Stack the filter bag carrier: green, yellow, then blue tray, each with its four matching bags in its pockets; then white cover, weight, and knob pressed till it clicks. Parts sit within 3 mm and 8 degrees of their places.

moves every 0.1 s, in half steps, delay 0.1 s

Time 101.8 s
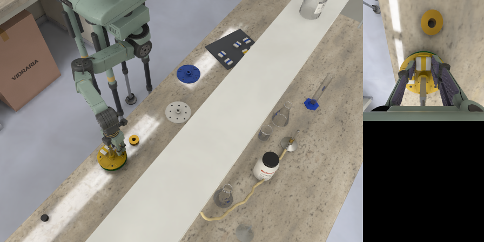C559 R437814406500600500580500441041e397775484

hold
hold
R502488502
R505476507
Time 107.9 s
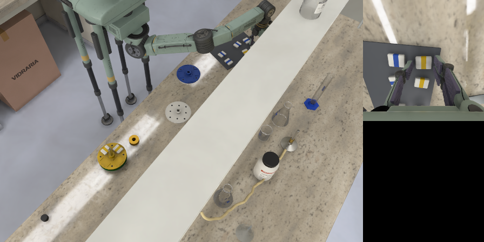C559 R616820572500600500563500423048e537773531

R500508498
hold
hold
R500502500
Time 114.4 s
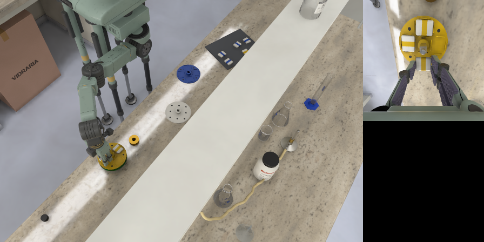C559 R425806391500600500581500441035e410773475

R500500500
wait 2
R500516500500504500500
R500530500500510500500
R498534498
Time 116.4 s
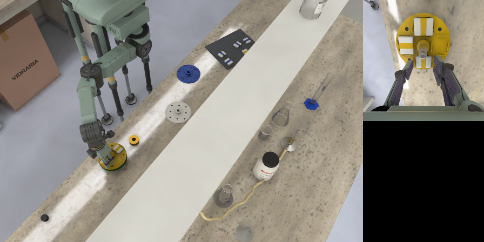C559 R425810391500600500578500437048e408775476

R537462536
R553466551500502500500
R568474566
R580482576500504500500
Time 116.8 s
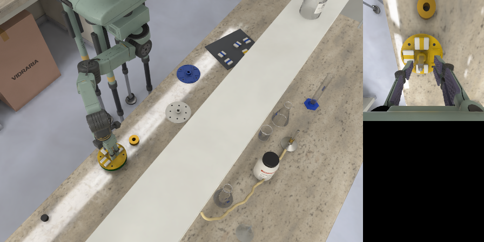C559 R434802399500600500578500437048e406771479

R585490581
R585494581502504498500
R583498580502506498500
R585500583502506498500
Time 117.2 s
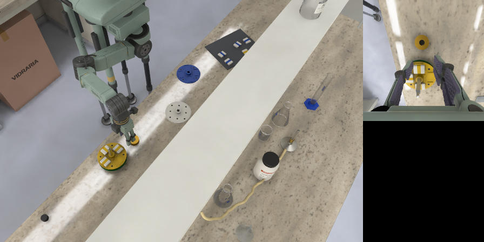C559 R450800415500600499576500435048e400769483

R585500581502506500500
R585500581502506500500
R587500583502506498500
R587500583502506498500
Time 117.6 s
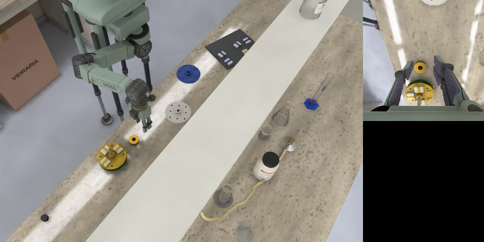C559 R467800432499600499573500432048e400768485

R587500581502506500500
R587500581502506500500e531474490
R585500581502506498500e534478487
R585500583502506498500e540494476
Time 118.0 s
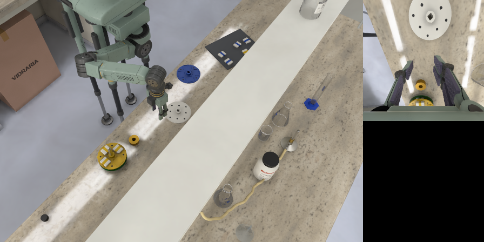C559 R485800448499600499570500429048e404764483

R585500579502506498500e549504466
R587500581502506500500
R585500581502506500500
R585500583500506500500
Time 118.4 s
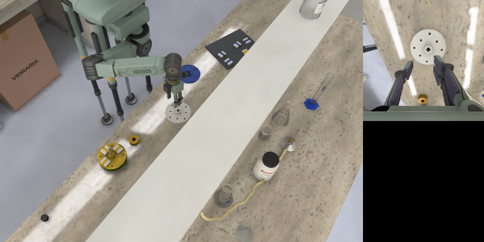C559 R502800465499600500567500426048e414762478

R585500581502506498500e576496471
R585500581502506498500e584502470
R585502581502506498500e592508470
R585500581500506500500e597500477
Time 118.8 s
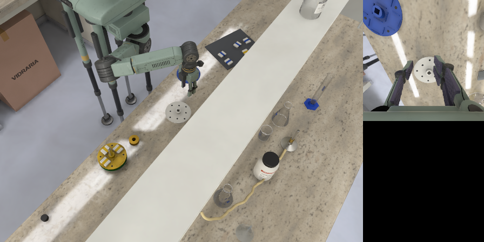C559 R519800482500600500564500423048e429759473

R585500581500506500500e601498485
R585500581500506498500e608506487
R583500580502506498500e606502498
R585500579502506498500e607494508
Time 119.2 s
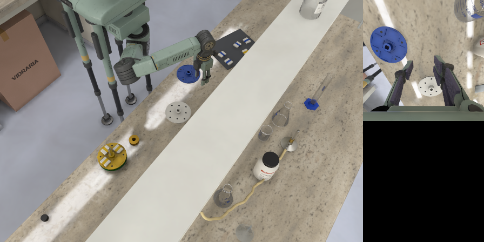C559 R536800499500600499560500420048e450758470

R585500579500506500500e612504511
R585500581500506498500e614508519
R583502580502506498500
R585500581500506498500e607502537
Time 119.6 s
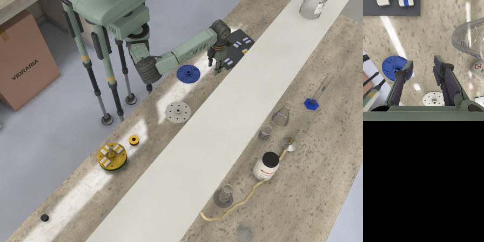C559 R553800515500600500557500418048e473759472

R585498581500506498500e610514540
R583502580500506500500e601510548
R582502578502506498500e593500560
R585500579500506498500
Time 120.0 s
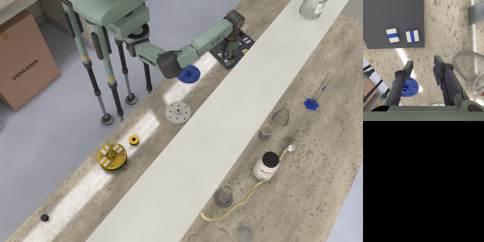C559 R571800532499600500553500415048e496760481

R582502578500504498500
R585504579500504498500
R582512578502504498500
R579518574
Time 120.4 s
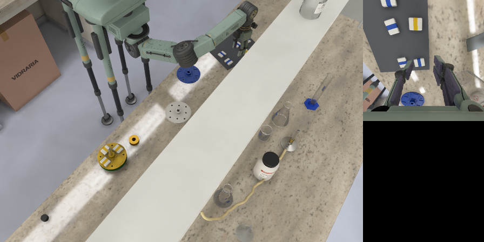C559 R588801548499600500550500414048e514760496

R570526566500502498500
R557532552
R542538537
R529542525
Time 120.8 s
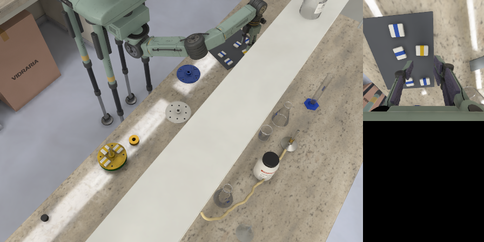C559 R601806561499600500549500413048e526763512

R516532511
R507522503
R502512500
R500506498
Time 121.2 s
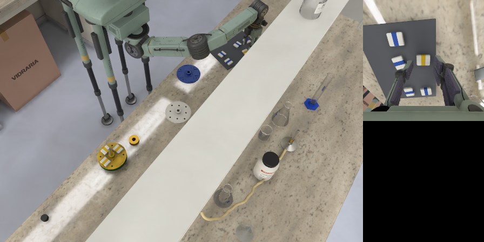C559 R604813564500600500549500413048e530767515

R500502500
hold
hold
R500514500
R500530502
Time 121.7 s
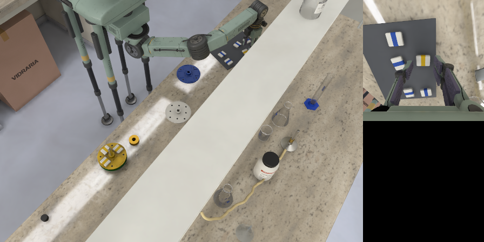C559 R604813564500600500549500413048e529767515

R502538502
R502534500
R500524498
R500514500502500500485
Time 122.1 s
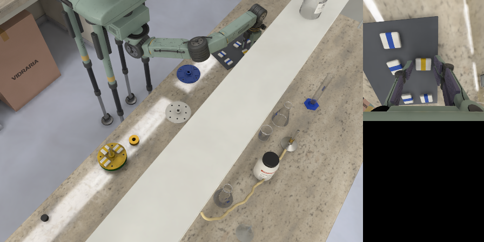C559 R604820564500600500549500413048e530770514

R500506500
R500504500500500500500
hold
hold
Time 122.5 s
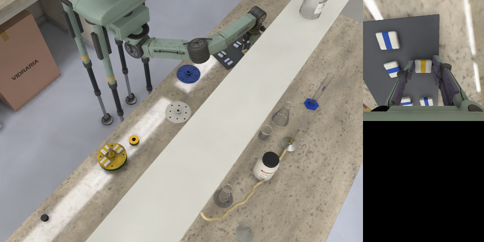C559 R604822564500600500549500413039e530771513

hold
hold
hold
hold
R500486500
